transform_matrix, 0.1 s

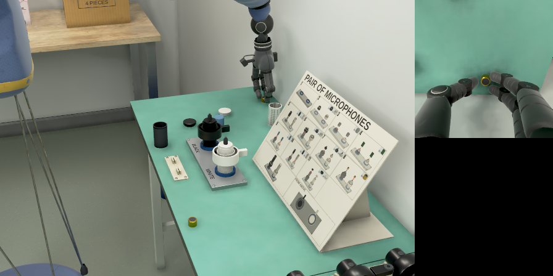R 953 76 829, 9 -1 -100, 12 99 1, 21, tips 0 -22 177, 15 21 178, -15 21 178. Base. Camera 137 -1417 1576, 32 82 -48, 93 -37 0
matrix: -0.988 0.122 0.094 0.953 0.122 0.993 -0.006 0.076 -0.094 0.006 -0.996 0.829; gripper: 0.021; thumb: 0.000 -0.022 0.177; index: 0.015 0.021 0.178; middle: -0.015 0.021 0.178
base: 0.000 0.000 0.000

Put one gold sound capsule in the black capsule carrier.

matrix: -0.988 0.122 0.095 0.953 0.122 0.992 -0.006 0.075 -0.095 0.006 -0.995 0.825; gripper: 0.012; thumb: 0.000 -0.017 0.177; index: 0.015 0.016 0.178; middle: -0.015 0.016 0.178
